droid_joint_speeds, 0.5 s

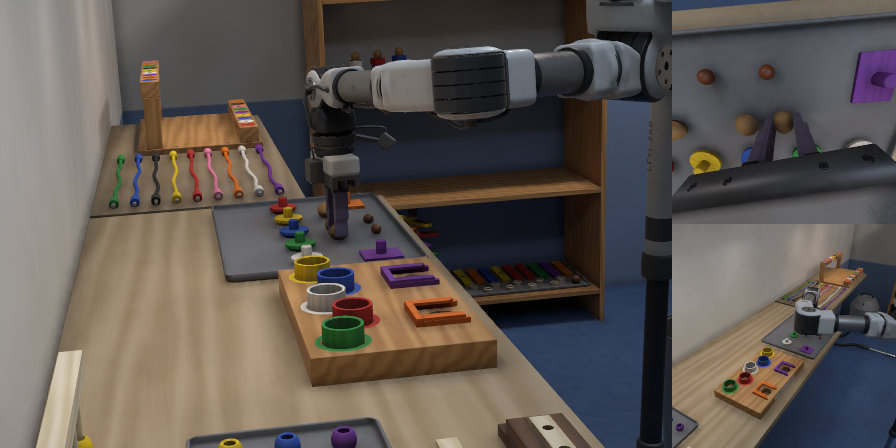R joints -39 93 95 114 89 84 96, 670 -136 25, 0 1 -100, -15 99 1, 25. Torso joints 670. Base. Camera 920 1574 481, -14 -96 -25, -99 15 -5

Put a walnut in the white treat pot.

[-0.26, 0.10, -0.17, 0.02, -0.15, 0.12, -0.23, 0.83, 0.001, 0.000, 0.000, 0.000]
